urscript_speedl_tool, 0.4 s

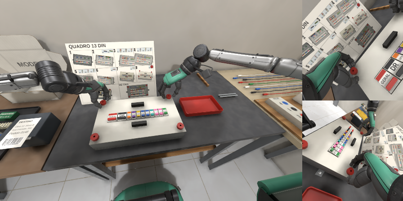R 98 345 374, 1 100 0, -100 1 -10, 37, tips 15 21 125, 24 73 125, 6 73 125, -10 40 66, -22 39 59. L -217 346 322, 0 100 -1, -20 -1 -98, 36, tips 15 -21 124, 23 -73 126, 6 -73 126, -10 -40 66, -22 -39 60. Base. Head -9 38. Camera 425, 2 72 70, 100 -2 0

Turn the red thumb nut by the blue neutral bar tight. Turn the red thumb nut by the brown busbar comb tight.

speedl(in_tool([0.002, 0.003, -0.001, 0.00, -0.01, -2.13]), a=5) # right
rq_move(157) # right
set_thumb([0.000, 0.000, 0.000]) # right
set_index([0.000, 0.000, 0.000]) # right
set_middle([0.000, 0.000, 0.000]) # right
set_ring([0.000, 0.000, 0.000]) # right
set_little([0.000, 0.000, 0.000]) # right
speedl(in_tool([-0.001, -0.002, 0.002, -0.01, 0.02, -2.01]), a=5) # left
rq_move(157) # left
set_thumb([0.000, 0.000, 0.000]) # left
set_index([0.000, 0.000, 0.000]) # left
set_middle([0.000, 0.000, 0.000]) # left
set_ring([0.000, 0.000, 0.000]) # left
set_little([0.000, 0.000, 0.000]) # left
set_base([0.000, 0.000, 0.000])
set_head([0.00, 0.00])
